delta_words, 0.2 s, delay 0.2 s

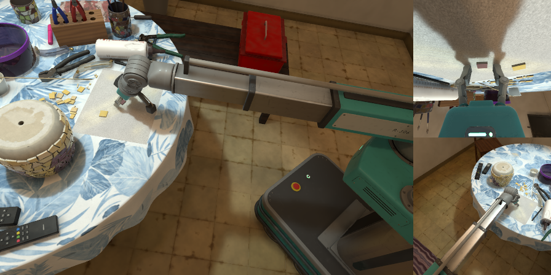R -206 693 582, -40 89 23, -50 0 -87, 39. Camera 707, 9 83 54, 99 -11 0

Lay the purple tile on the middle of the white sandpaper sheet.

R up 2 open 4
